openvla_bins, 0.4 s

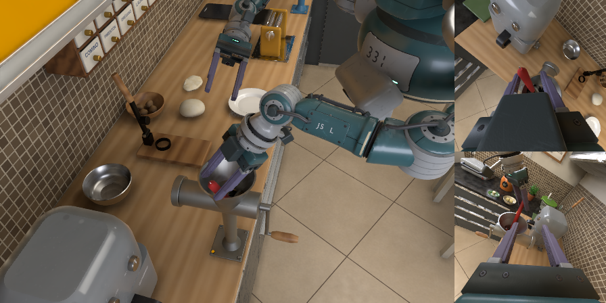R -12 -136 828, -22 89 -39, -95 -29 -13, 50. L -27 64 739, -51 61 61, -47 -79 40, 44. Camera 913, -5 -70 -71

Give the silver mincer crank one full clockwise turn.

128 128 128 128 128 128 159 137 117 117 128 128 128 216
